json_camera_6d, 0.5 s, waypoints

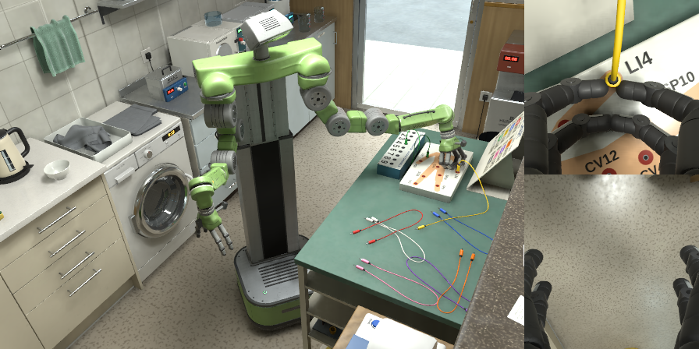R -181 249 1763, 12 80 60, 71 35 -61, 126, tips 18 -74 147, 18 74 147, -18 74 147, -18 -74 147. L 860 -25 2100, 28 94 22, -87 34 -35, 6, tips 18 11 130, 18 -11 131, -18 -6 130, -18 6 130. Base. Camera 2111, -9 -81 -57
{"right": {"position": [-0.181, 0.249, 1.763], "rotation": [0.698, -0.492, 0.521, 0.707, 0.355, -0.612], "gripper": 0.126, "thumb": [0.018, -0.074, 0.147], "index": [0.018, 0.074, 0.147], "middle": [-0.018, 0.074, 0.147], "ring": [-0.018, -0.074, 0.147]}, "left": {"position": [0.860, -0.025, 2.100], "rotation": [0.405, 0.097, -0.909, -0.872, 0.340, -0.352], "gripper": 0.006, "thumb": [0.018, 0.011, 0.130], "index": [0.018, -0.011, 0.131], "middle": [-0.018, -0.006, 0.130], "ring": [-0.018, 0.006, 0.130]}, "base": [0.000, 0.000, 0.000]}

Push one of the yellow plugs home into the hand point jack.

{"right": {"position": [-0.180, 0.248, 1.763], "rotation": [0.698, -0.492, 0.521, 0.707, 0.356, -0.611], "gripper": 0.126, "thumb": [0.018, -0.074, 0.147], "index": [0.018, 0.074, 0.147], "middle": [-0.018, 0.074, 0.147], "ring": [-0.018, -0.074, 0.147]}, "left": {"position": [0.860, -0.021, 2.102], "rotation": [0.412, 0.118, -0.904, -0.872, 0.339, -0.353], "gripper": 0.000, "thumb": [0.019, -0.003, 0.120], "index": [0.019, 0.012, 0.115], "middle": [-0.018, 0.014, 0.115], "ring": [-0.018, -0.014, 0.115]}, "base": [0.000, 0.000, 0.000]}
